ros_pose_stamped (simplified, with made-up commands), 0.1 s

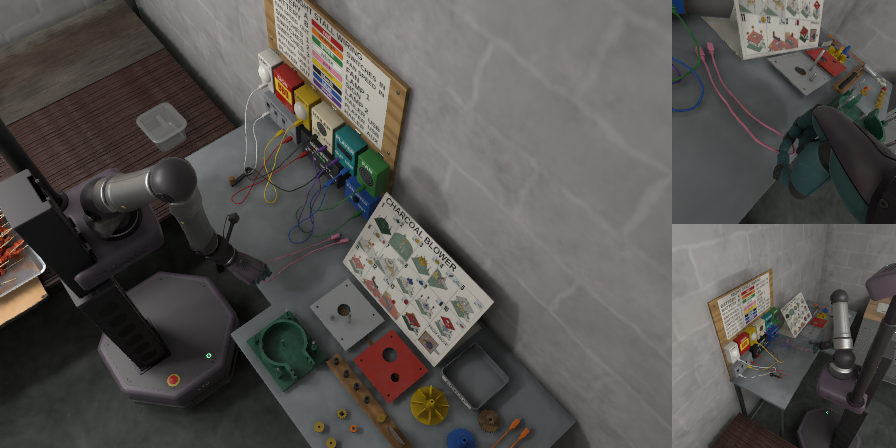R 322 -285 37, 21 4 -98, 43 -90 5, 0, tips 18 37 106, 19 49 108, 7 45 63, -10 42 56, -22 42 51. Base. Camera 27 -1000 1634, 32 39 -87, 79 -61 1
pose: {position: {x: 0.3218, y: -0.2847, z: 0.0373}, orientation: {x: 0.970, y: 0.220, z: 0.109, w: 0.003}}
gripper: {position: 0.0000}
thumb: {thumb_x: 0.0176, thumb_y: 0.0366, thumb_z: 0.1059}
index: {index_x: 0.0194, index_y: 0.0491, index_z: 0.1082}
middle: {middle_x: 0.0067, middle_y: 0.0449, middle_z: 0.0633}
ring: {ring_x: -0.0100, ring_y: 0.0425, ring_z: 0.0560}
little: {little_x: -0.0221, little_y: 0.0417, little_z: 0.0514}
base: {forward: 0.0000, left: 0.0000, turn_left: 0.000}

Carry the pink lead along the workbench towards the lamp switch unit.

pose: {position: {x: 0.3213, y: -0.2847, z: 0.0415}, orientation: {x: 0.970, y: 0.220, z: 0.109, w: 0.002}}
gripper: {position: 0.0002}
thumb: {thumb_x: 0.0177, thumb_y: 0.0405, thumb_z: 0.1044}
index: {index_x: 0.0205, index_y: 0.0438, index_z: 0.1047}
middle: {middle_x: 0.0067, middle_y: 0.0449, middle_z: 0.0629}
ring: {ring_x: -0.0103, ring_y: 0.0425, ring_z: 0.0559}
little: {little_x: -0.0214, little_y: 0.0415, little_z: 0.0509}
base: {forward: -0.0001, left: 0.0000, turn_left: 0.000}
